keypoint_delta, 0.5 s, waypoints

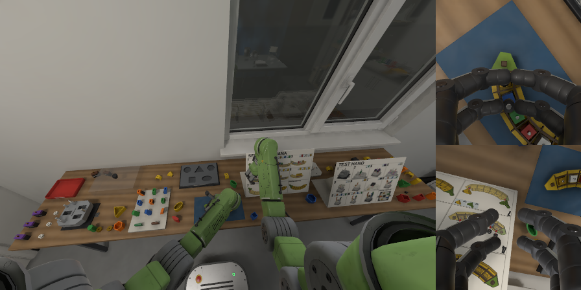R 201 700 410, 0 100 0, -94 0 -35, 20, tips 18 -18 146, 18 18 147, -18 17 146, -18 -17 146. L -38 857 323, -36 90 22, 54 0 84, 0, tips 18 8 130, 18 -4 130, -18 -12 130, -18 14 130. Base. Camera 917, 0 73 69, 100 0 0

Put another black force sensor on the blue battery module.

R500500500504500501496500498i500500500m500500500r500500500 L500522501499500500500500500t500499499i500503498m500502499r500498499 B500500500
